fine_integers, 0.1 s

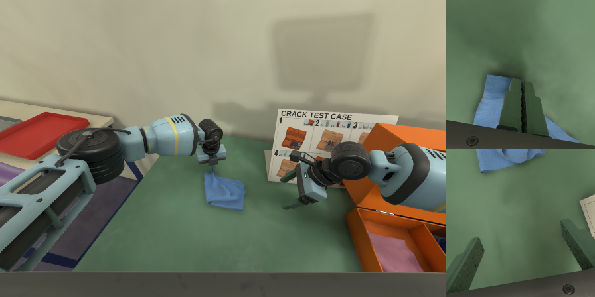R 403 -207 101, 11 42 -90, 97 -23 1, 90. L 556 49 28, 0 2 -100, 28 -96 -2, 2. Base. Head 0 44. Camera 147 0 550, 72 0 -70, 0 -100 0
40277,-20713,10059,-22146,-17544,-5174,8984,55606,4931,2757,-30948,-4375,-3,207,0,0,0,14,7687

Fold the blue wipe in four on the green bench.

40276,-20712,10010,-22146,-17540,-5164,8984,55249,4290,3565,-31079,-3684,-2,0,5,-2,0,14,7702
